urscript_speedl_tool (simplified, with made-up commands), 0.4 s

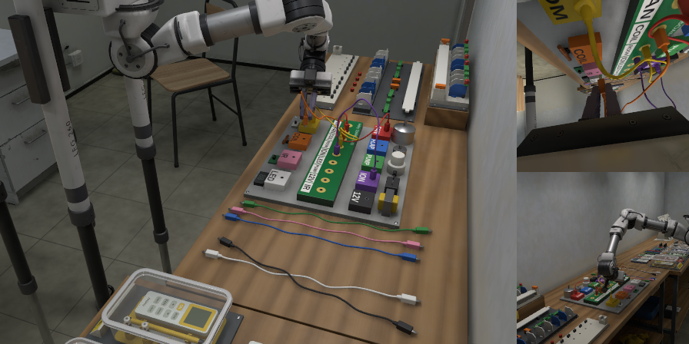R 125 576 1149, -16 58 -80, 98 -1 -21, 11. Base. Camera 677, 0 55 83, 100 0 0

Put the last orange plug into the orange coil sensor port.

speedl(in_tool([0.065, -0.005, 0.035, 0.00, 0.00, 0.00]), a=5)
rq_move(255)
set_base([0.000, 0.000, 0.000])
